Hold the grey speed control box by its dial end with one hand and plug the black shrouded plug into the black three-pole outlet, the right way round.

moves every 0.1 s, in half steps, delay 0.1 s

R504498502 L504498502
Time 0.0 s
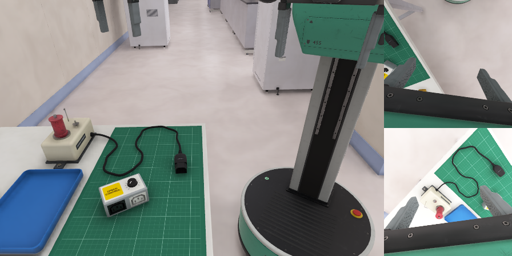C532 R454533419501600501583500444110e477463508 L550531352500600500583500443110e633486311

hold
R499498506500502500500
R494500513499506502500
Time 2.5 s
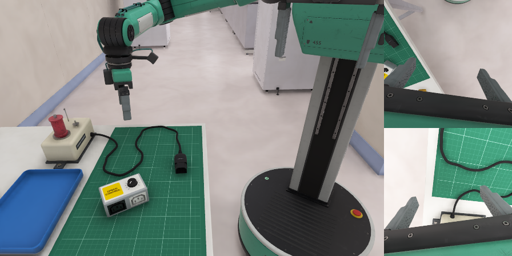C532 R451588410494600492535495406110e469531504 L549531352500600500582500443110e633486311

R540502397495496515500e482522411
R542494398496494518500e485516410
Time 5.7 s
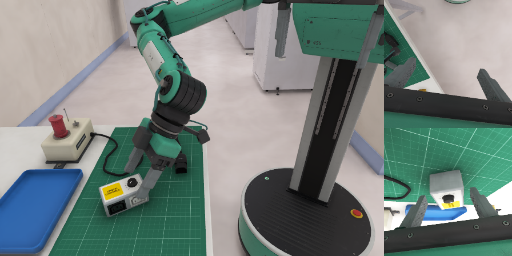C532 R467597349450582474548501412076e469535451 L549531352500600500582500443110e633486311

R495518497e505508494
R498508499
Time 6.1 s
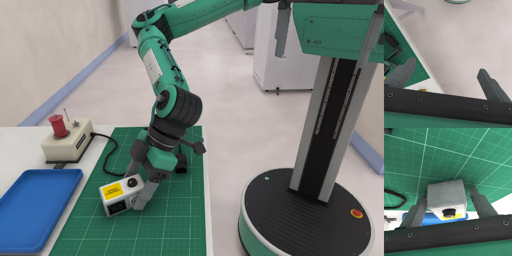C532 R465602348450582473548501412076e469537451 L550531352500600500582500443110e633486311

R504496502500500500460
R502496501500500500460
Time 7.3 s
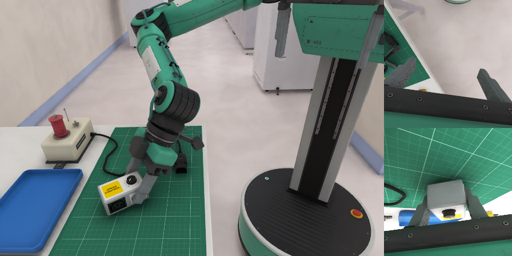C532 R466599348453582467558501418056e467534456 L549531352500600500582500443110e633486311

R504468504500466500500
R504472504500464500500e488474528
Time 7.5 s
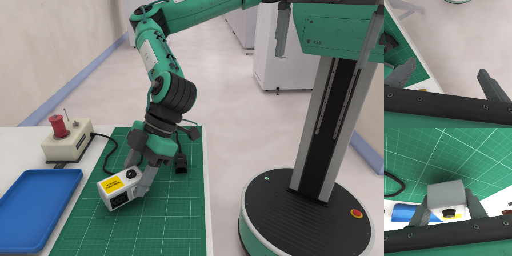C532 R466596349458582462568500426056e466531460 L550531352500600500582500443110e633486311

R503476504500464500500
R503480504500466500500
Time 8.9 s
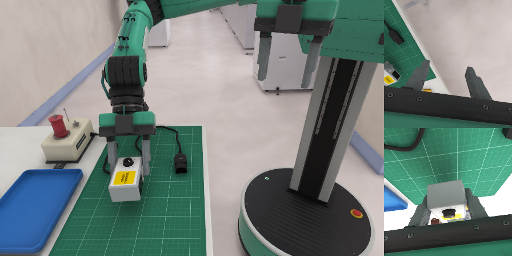C532 R466591350506582444600499509056e463523472 L537544357496600493585500448064e621491315

R503508499500464500500 L431570530488492510500e430526541
R504512500500466500500 L431570530487492509500
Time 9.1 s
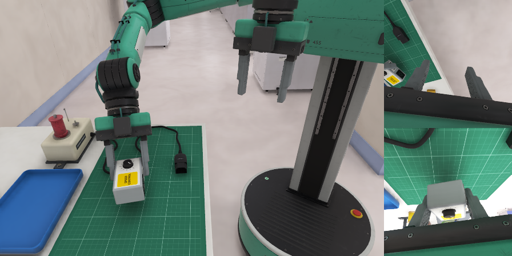C532 R466592350513582445597500523056e463524471 L529552360494599489587500450064e613494319

R504512500500466500500 L431570530487492507500
R504514500500464500500 L431570530487492507500
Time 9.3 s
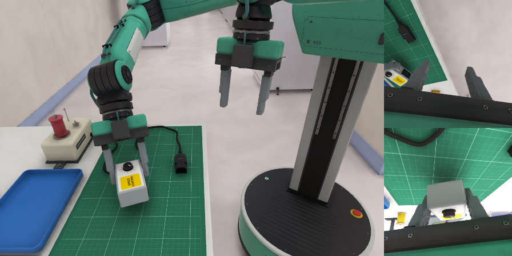C532 R466594350523582448592499539056e464527468 L519562364491598483589500454064e601499327

R503516499499464502500e505516467 L432568529487492509500
R504518497499466502500 L432568529487492509500
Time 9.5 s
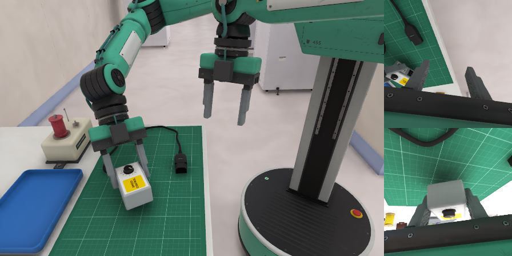C532 R466596350528582451587499549056e464528467 L513568366490597479590499456064e597501330

R504518497500468500500 L431568530489494508500e438542574
R503518499500472500500 L434566529489494508500e442542576
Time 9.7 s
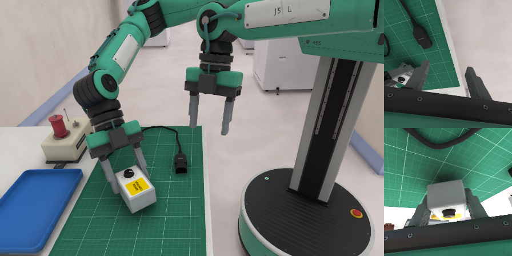C532 R466598350534582454580500560056e465529464 L505576369489596474591500459064e590506337

R503516499500480500500 L440560526487494507500e451540576
R504510500502488501500 L457544519491494504500
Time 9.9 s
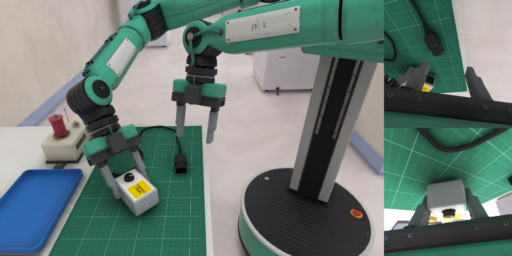C532 R466601349541582459571499570056e466532459 L495586373487594469592500462064e581512349

R502502501 L474524512496496504500
L489512504
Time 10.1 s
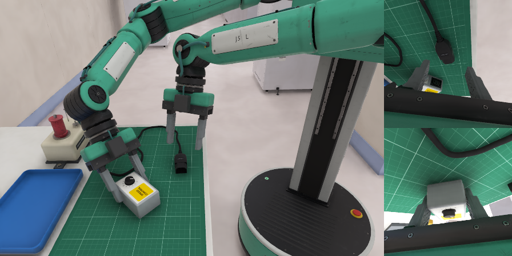C532 R466602349542582461569499572056e466532458 L491589375487593466593500463064e579513352

L499502502499500502500
hold
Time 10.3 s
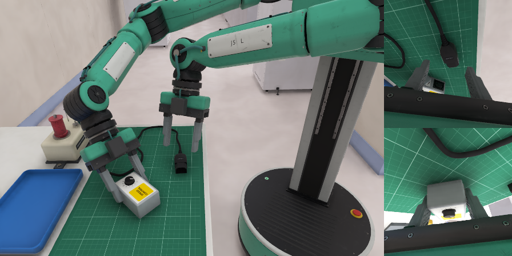C532 R466602349542582461569499572056e467532458 L490591375486593465593500464064e578515354

hold
hold
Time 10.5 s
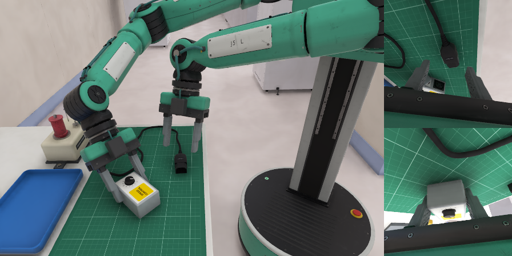C532 R466602349542582461569499572056e467532458 L490591375486593465593501464064e578515354

hold
L504496500
hold
L504496500
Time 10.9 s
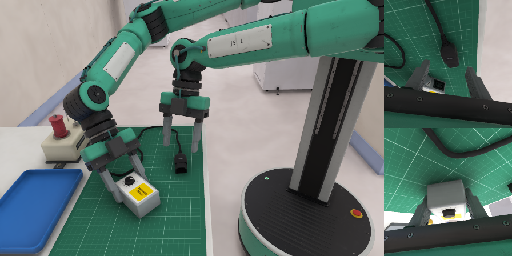C532 R466602349542582461569499572056e467532458 L490591375486593465593501464064e578515354

hold
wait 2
L501506498
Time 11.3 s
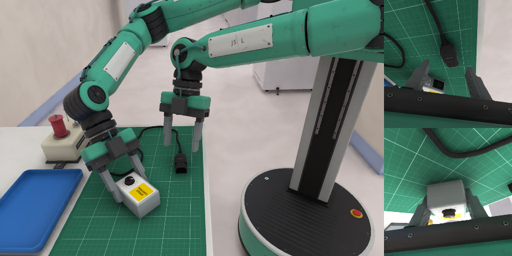C532 R466602349542582461569499572056e467532458 L490591375486593465593501464064e578515354

L500514496
L501524494500498500500
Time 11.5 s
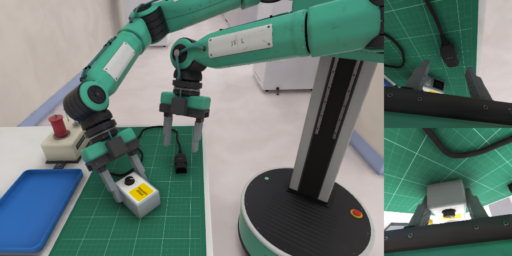C532 R466602349542582461569499572056e467532458 L490591375486593465593501464064e578515354

L502532492503498499500
L501536494e504538506
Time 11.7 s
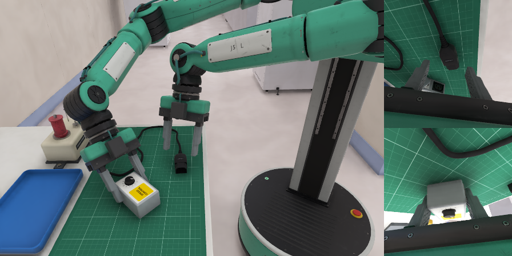C532 R466602349542582461569499572056e467532458 L490594374486593465594500465064e578517355

L503532495e504542506
L503520499e500530509
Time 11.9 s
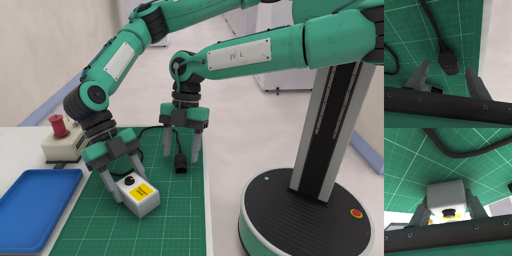C532 R466602349542582461569499572056e467532458 L489598373487593466594500465064e579521355

L502510501e498516508
L502504501e496510507
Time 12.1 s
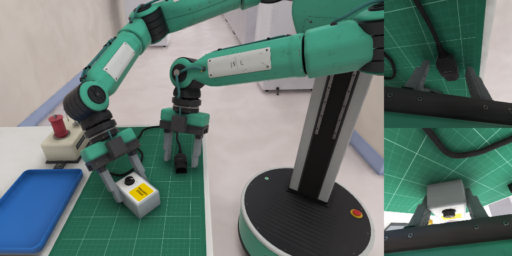C532 R466602349542582461569499572056e467532458 L490601373487593466594500465064e579524356

hold
hold
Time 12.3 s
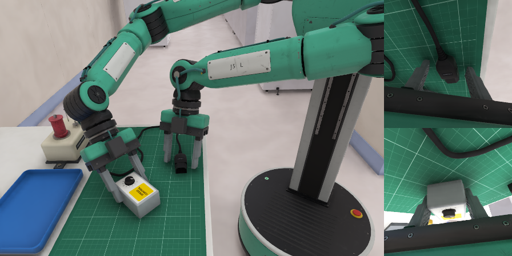C532 R466602349542582461569499572056e466532458 L489602373487593466594500465064e579525356

L504498502500500500460
L504498502500500500460
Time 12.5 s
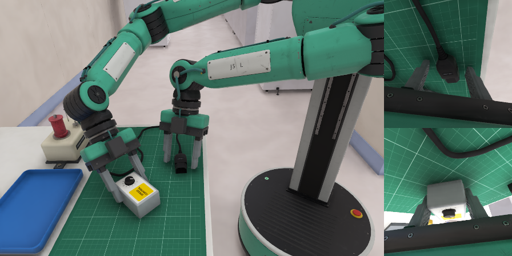C532 R466602349542582461569499572056e466532458 L489602373487593466594500465062e579525356

L502498501500500500460
L503496499500500500490
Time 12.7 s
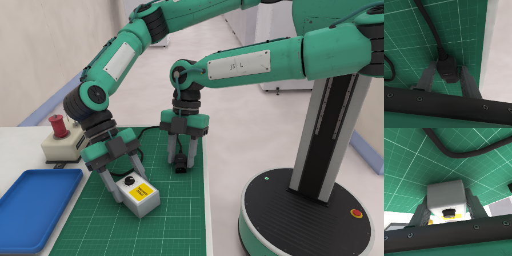C532 R466602349542582461569499572056e466532458 L490602373487593466594500465034e579525356

L504496500500500500490
L503498499499500502490
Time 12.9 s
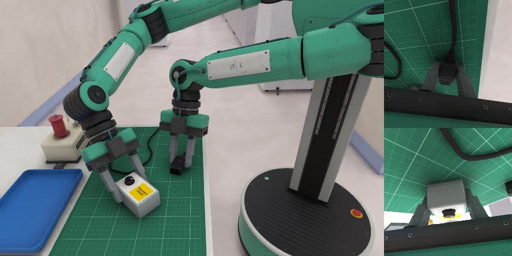C532 R466602349542582461569499572056e466532458 L490602373487593466594500465030e579525356

L502498501499500502490
hold
